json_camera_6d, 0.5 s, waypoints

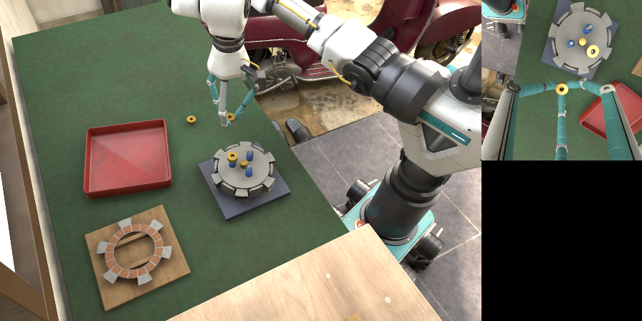R -26 -102 888, -1 59 81, -96 22 -17, 18, tips 0 -15 199, 13 8 199, -13 8 199. Camera 787, 2 -59 -81
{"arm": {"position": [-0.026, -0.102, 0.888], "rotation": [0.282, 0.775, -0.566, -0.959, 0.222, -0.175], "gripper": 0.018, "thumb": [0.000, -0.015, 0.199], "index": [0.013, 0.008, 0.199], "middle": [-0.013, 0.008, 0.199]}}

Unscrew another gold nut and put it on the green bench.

{"arm": {"position": [-0.045, -0.122, 0.911], "rotation": [0.006, 0.810, -0.587, -1.000, -0.005, -0.018], "gripper": 0.003, "thumb": [0.000, 0.002, 0.193], "index": [-0.011, -0.007, 0.188], "middle": [0.011, -0.006, 0.189]}}
